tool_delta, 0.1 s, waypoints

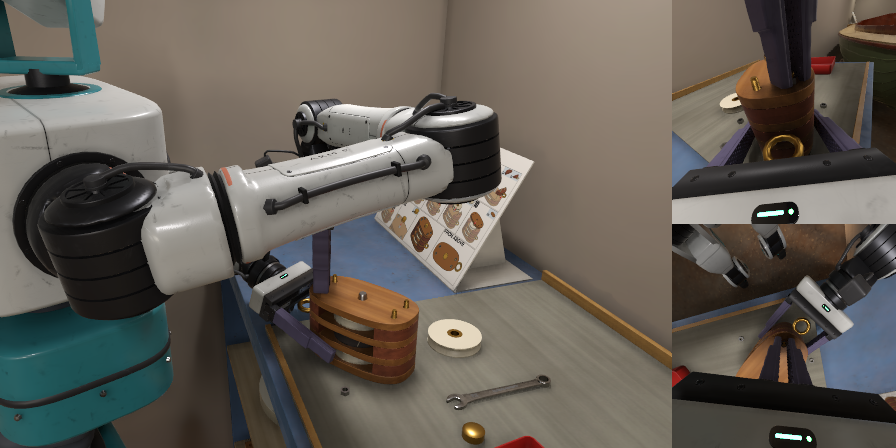R -18 421 783, 0 100 0, 7 0 100, 12. L 24 519 773, 76 31 -57, -60 0 -80, 98. Base. Camera 552, 0 38 93, 100 -1 0

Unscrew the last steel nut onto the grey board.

R501500500500500418488 L501500500501500500490 B500500500
